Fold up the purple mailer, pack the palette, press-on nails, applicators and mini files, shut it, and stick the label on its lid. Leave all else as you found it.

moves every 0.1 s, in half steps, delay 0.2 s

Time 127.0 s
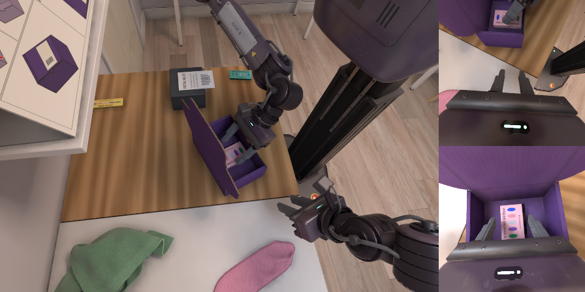C563 R516653324449581471451500587070e500591415 L548647285465582546586508551030e640561241

R501490502
hold
hold
hold
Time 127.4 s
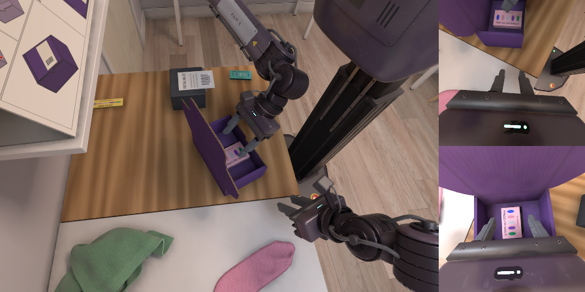C563 R517646325449581471451500587070e499589416 L548647285465582546586508551030e640561241

L501500502
R502502504e505496504 Le500504504
Re506490503 Le501502506
Re504484500 Le500500509
Re505480497 Le499500510
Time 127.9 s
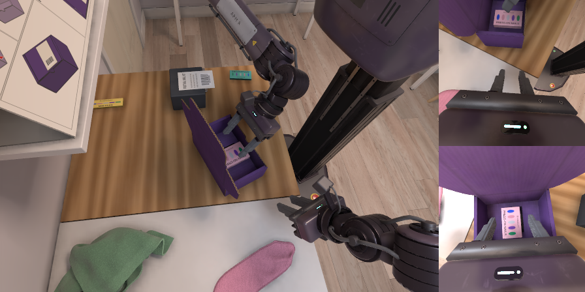C563 R517647325448581471451500587070e499588417 L548647285465582546586508551030e640561242

R501500502e507476496 Le499498512
Re507474496 Le500498513
Re508472493 Le498494513
Re511472494 L501500502e496492514
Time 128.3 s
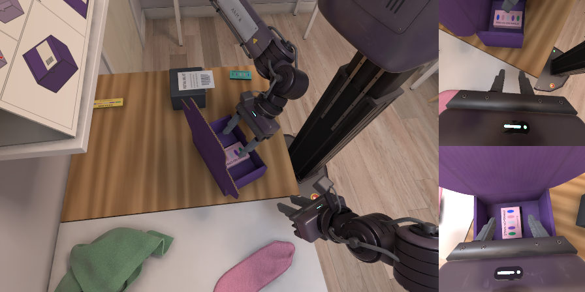C563 R516647325449581471451500587070e499583416 L548647285465582546586508551030e640561244

Re509470495 Le494490514
Re507468496 Le494490514
Re510470497 Le494488514
Re512472498 Le493486513
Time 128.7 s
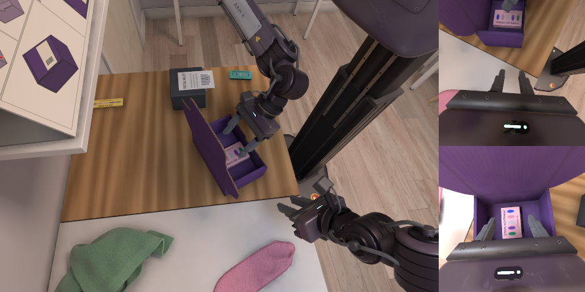C563 R516647325448581471451500587070e501577414 L548648285465582546586508550030e640559246

Re512472496 Le491486514
R502498504e512474496 Le493486513
Re510476497 Le492488511
R501498502e508480498 Le493490508
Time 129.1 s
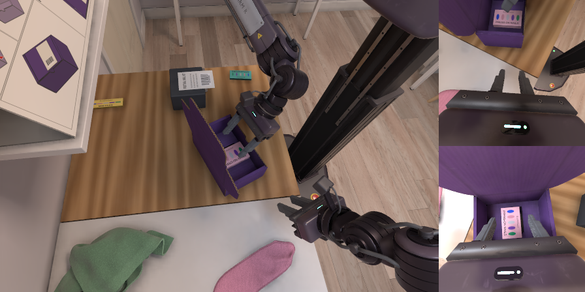C563 R516647325448581471451500587070e503570412 L548648285465582546586508550030e638555249

Re509486500 Le495492507
Re507490501 L501496502e496492505
Le497494504
hold
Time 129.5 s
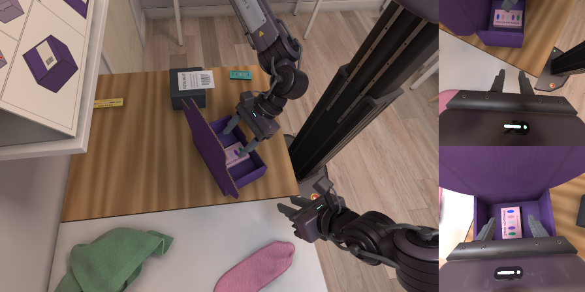C563 R516647325448581471451500587070e504565411 L548648285465582546586508550030e637553252

hold
hold
R501496502
hold
R500498504500500500534
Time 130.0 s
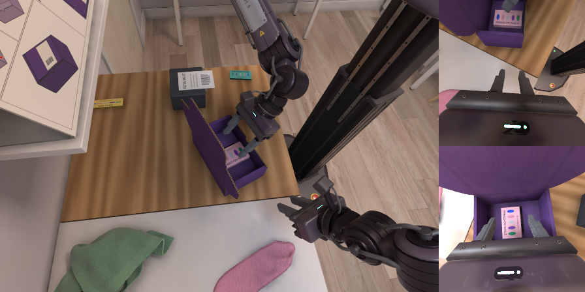C563 R517647325449581471451500587070e505564411 L548647285465582546586508551030e637552252

R505494531498490501500
R510488569496478502500
R512490594495472503500 L500498504
R511494601495470503500e469450544
